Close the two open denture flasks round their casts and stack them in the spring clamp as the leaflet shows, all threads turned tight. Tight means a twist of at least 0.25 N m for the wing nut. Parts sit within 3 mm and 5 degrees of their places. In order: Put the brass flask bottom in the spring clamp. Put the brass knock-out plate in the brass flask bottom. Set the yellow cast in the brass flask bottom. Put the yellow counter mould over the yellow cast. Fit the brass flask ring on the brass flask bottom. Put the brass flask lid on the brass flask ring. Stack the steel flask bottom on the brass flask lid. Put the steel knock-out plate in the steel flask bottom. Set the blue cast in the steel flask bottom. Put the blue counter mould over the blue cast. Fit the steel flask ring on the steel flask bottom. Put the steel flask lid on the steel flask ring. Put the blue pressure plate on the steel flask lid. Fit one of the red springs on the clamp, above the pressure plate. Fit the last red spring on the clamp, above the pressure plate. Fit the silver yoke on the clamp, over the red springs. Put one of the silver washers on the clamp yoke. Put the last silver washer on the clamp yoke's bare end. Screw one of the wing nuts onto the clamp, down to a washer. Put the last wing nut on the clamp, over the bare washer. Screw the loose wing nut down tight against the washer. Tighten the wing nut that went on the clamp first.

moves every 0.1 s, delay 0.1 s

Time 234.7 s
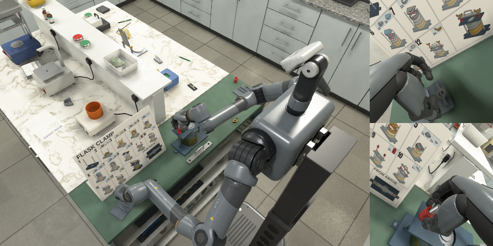C551 R492774463497600499427498568025t517527623i525568624m506568624r486543556e590743493 L431812389500600500584500445017t517477607i526430609m506456575r487460567e520740322

R508463511t500497500i500502500m500502500r500499505
R517476525500501500500t500496500i500503500m500503500r500499505e514494517
R525490538r500499506e528497523
R531498546500501499500r500499505e537499523
R532500547500501499500r500499504e540499521
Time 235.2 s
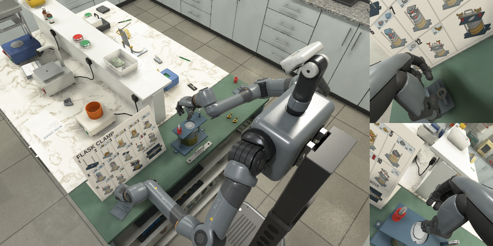C551 R502764478497600499427498569032t516522623i526571624m506572624r487541564e600741502 L431813389500600500584500445017t517477607i526430609m506456575r487460567e520740322

R531500546e541497518
R531500545501501499500e542496516
R531500545501502499500e542493514
R531500545
R531500546
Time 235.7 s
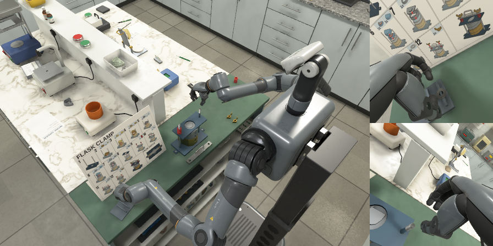C551 R518764503498600500429499570033t516522623i526571624m506572624r487540566e623738510 L431813389500600500584500445017t517477607i526430609m506456575r487460567e520740322

R531500547500501500500
R531501546
R530503545500501499500e536485504
R530507545500502499500e534484503
R530511545
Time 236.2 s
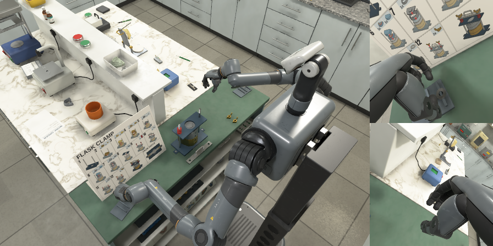C551 R535766528499600499430500572033t516522623i526571624m506572624r487540566e643731512 L431812389500600500584500445017t517477607i526430609m506456575r487460567e520741322

R530516544
R529519542501501500500
R528523541
R527525540501501499500
R527526540
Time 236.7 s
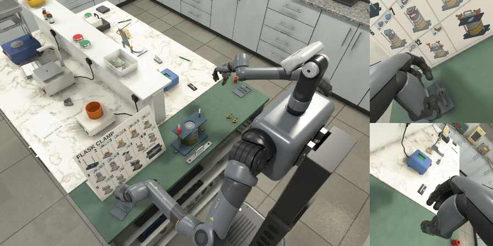C551 R550777551499600500432500573033t516522623i526571624m506572624r487540566e656727510 L431812389500600500584500445017t517477607i526430609m506456575r487460567e520741322

R527526541500501500500e509494498
R528527540500502500500e506495499
R528526540
R528526540
R527526540501501500500
